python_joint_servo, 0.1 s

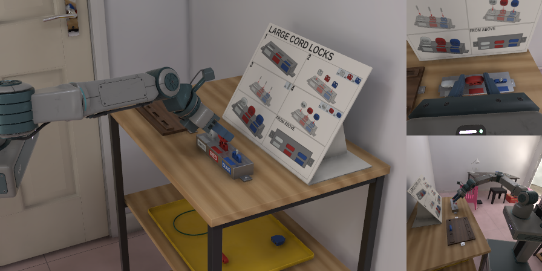R joints 67 79 86 110 76 -40 32, 674 -64 927, 67 27 -69, 37 -93 0, 43. Torso joints 503. Camera 521 -1349 1559, 7 89 -44, 100 -8 -1
arm.servo_j([1.166, 1.379, 1.494, 1.918, 1.328, -0.701, 0.558])
arm.gripper.move(0.043)
torso.move(0.503)

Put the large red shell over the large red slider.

arm.servo_j([1.164, 1.387, 1.484, 1.919, 1.312, -0.694, 0.566])
arm.gripper.move(0.034)
